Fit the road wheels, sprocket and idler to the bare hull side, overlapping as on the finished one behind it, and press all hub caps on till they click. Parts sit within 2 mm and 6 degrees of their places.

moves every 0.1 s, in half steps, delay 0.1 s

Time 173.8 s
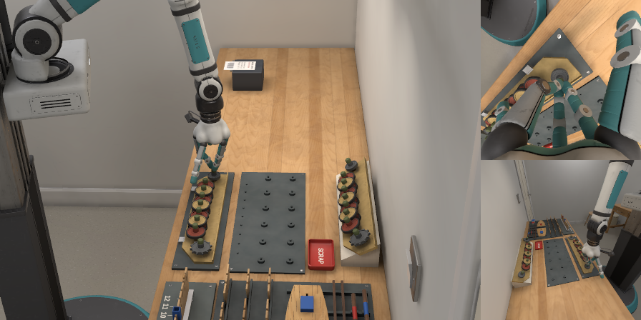C532 R474779698500600500598500481000t500493647i607465634m506504650r492503650l395466635e445619692

R490462502t500498499i501500500m503504499r499502498
R482446512t500496500i502499499m502504498r499504498l498499498
R473442523t500493500i503499497m502506498r499506498l495499496
R465442533t500491500i504499497m502508498r498509499l494498494
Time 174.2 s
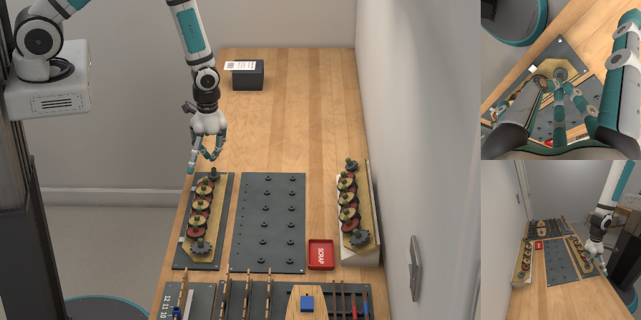C532 R472772699500600500598500482003t500491646i608465634m508506649r492505648l395466636e440612692

R461444539t500489500m504509499r496510499l494499495
R457444543t500489500i502499498m506510500r494510500l497499497
R457444541t500488500i501499499m507510500r493510500
R459446539t500489500i502499498m507510500r493510500l497499497
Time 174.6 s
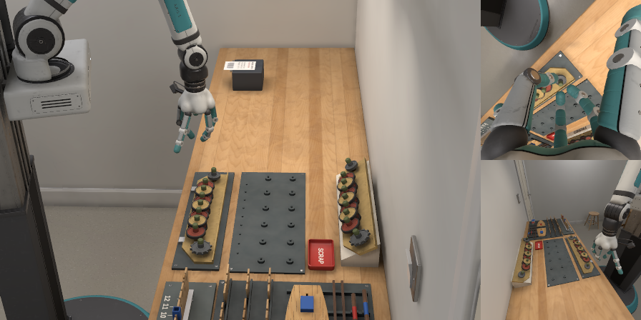C532 R463758709500600500598500482026t500477646i611464631m512516646r488516646l390464632e429602696

R461450537t500490500m506509500r494509500
R471462527t500495500l497499497
R480476516
R490490506
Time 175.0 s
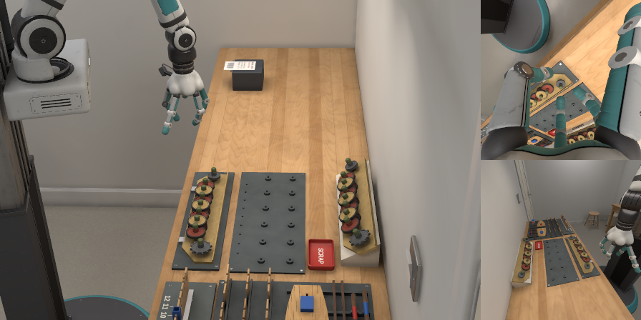C532 R455749716500600500598500482048t500467646i613463629m519526646r481526646l389464631e418594698

hold
hold
hold
hold
R498498496
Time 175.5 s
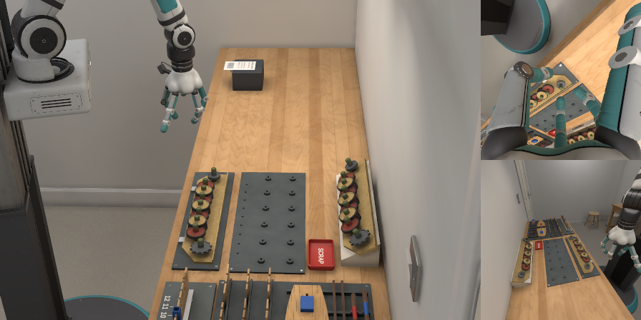C532 R455748717500600500598500481050t500467646i613463629m519527647r481526646l389464631e417593698

hold
R500498496
hold
hold
hold
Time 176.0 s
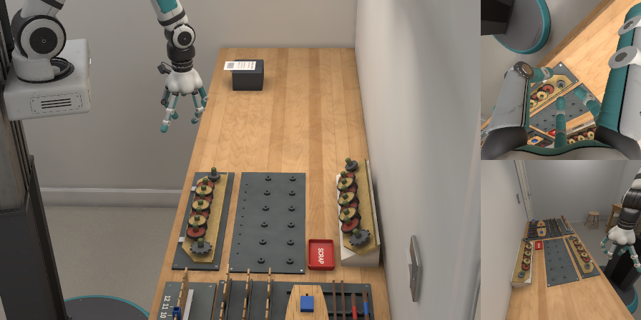C532 R455748717500600500598500482050t500467646i613463629m519527647r481526646l389464631e417593698

hold
hold
hold
hold
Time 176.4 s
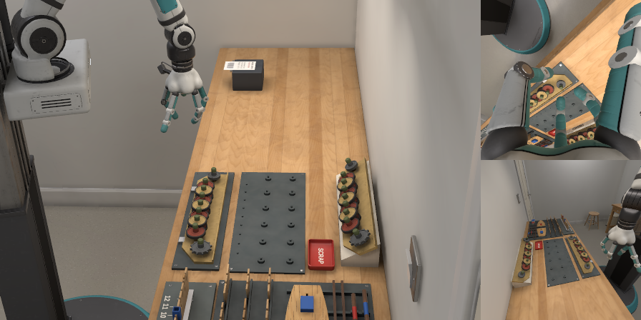C532 R455748717500600500598500482050t500467646i613463629m519527647r481526646l389464631e417593698

hold
hold
hold
hold
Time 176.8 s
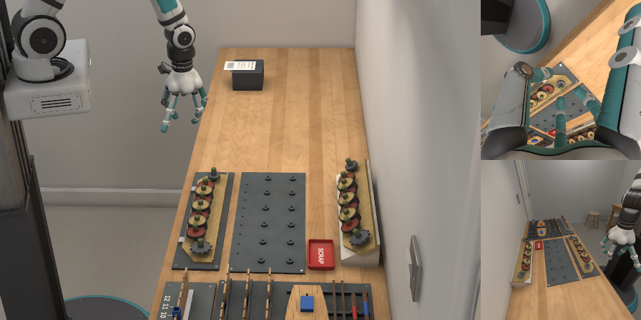C532 R455748717500600500598500482050t500467646i613463629m519527647r481526646l389464631e417593698

done
